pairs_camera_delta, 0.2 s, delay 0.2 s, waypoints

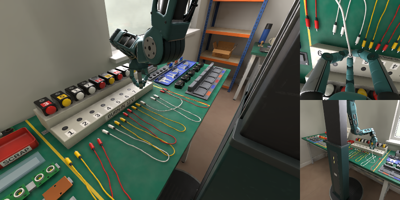R -47 -78 711, 8 83 56, -81 38 -45, 11, tips 0 -13 152, 12 7 152, -13 7 152. Base. Camera 442, 2 -82 -58

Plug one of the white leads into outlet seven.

position x=-57 y=-10 z=+31 rotation rx=-2.1 ry=-4.9 rz=-7.4 grip=-11 thumb thumb_x=+0 thumb_y=+3 thumb_z=-1 index index_x=-5 index_y=-4 index_z=-3 middle middle_x=+2 middle_y=+0 middle_z=+0 | base forward=+0 left=+0 turn_left=+0.0
